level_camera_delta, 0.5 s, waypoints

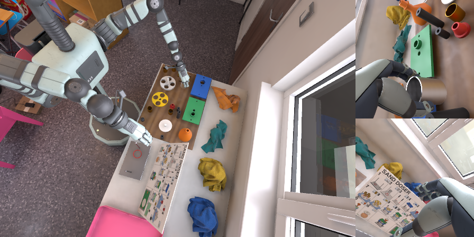R -92 622 164, 0 100 0, 89 0 -45, 81, tips 13 -10 103, 18 89 104, 3 90 105, -11 90 102. L 139 959 626, 24 97 11, -43 0 90, 39, tips 13 -13 105, 20 -65 105, 5 -64 105, -9 -34 50. Base. Camera 1829, 9 93 35, 100 -10 0

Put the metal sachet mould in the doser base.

R500500500500500500500 L500439499500500500486t501482497i499509499m500509498r500498497 B500500500
